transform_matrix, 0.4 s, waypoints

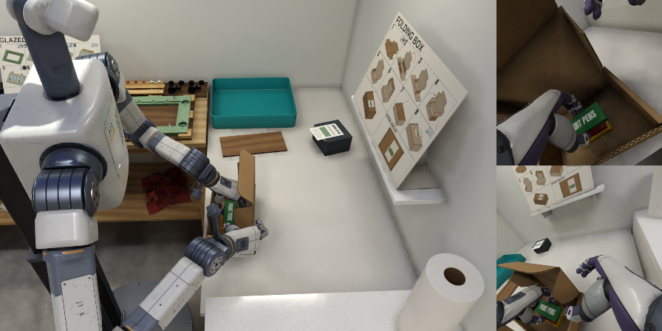R 423 -92 977, 3 82 -57, 99 -8 -7, 67, tips 15 6 125, 24 88 125, 7 88 126, -10 40 66, -22 39 59. L 403 68 853, 0 0 -100, -98 18 0, 35, tips 16 -21 124, 24 -71 125, 6 -71 125, -10 -43 56, -22 -42 51. Base. Camera 328 -779 1854, 11 72 -68, 99 -15 1
right matrix: 0.105 0.994 0.029 0.423 0.569 -0.083 0.818 -0.092 0.816 -0.069 -0.574 0.977; gripper: 0.067; thumb: 0.015 0.006 0.125; index: 0.024 0.088 0.125; middle: 0.007 0.088 0.126; ring: -0.010 0.040 0.066; little: -0.022 0.039 0.059
left matrix: -0.183 -0.983 -0.003 0.403 -0.983 0.183 -0.003 0.068 0.003 0.003 -1.000 0.853; gripper: 0.035; thumb: 0.016 -0.021 0.124; index: 0.024 -0.071 0.125; middle: 0.006 -0.071 0.125; ring: -0.010 -0.043 0.056; little: -0.022 -0.042 0.051
base: 0.000 0.000 0.000

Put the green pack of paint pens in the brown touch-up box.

right matrix: 0.099 0.995 0.031 0.423 0.564 -0.081 0.822 -0.091 0.820 -0.064 -0.569 0.978; gripper: 0.068; ring: -0.010 0.041 0.065; little: -0.021 0.039 0.059
left matrix: -0.179 -0.984 -0.006 0.403 -0.984 0.179 -0.001 0.068 0.002 0.005 -1.000 0.854; gripper: 0.043; thumb: 0.015 -0.016 0.124; index: 0.024 -0.076 0.126; middle: 0.006 -0.076 0.125; ring: -0.010 -0.042 0.056
base: 0.000 -0.001 0.000
